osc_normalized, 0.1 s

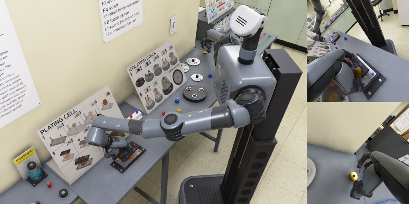R -41 -883 36, 0 0 -100, 25 -97 0, 24, tips 17 19 108, 26 74 109, 6 44 75, -13 40 67. L 590 85 57, 0 -1 -100, 84 54 0, 11, tips 18 -27 108, 25 -64 109, 6 -45 64, -14 -43 57. Base. Camera 505 948 1167, -6 -74 -67, -100 8 0

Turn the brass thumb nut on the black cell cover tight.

[-0.001, -0.017, -0.029, 0.000, 0.000, 0.000, 0.52, 0.000, 0.000, 0.000, 0.000, 0.000, 0.000, 0.000, 0.000, 0.000, 0.000, 0.000, 0.000, 0.000, 0.000, 0.000, 0.000, 0.000, 0.000, 1.00, -0.006, 0.031, 0.012, 0.000, -0.032, 0.019, 0.000, 0.000, 0.000, 0.000, 0.000, 0.000, 0.000, 0.000, 0.000]
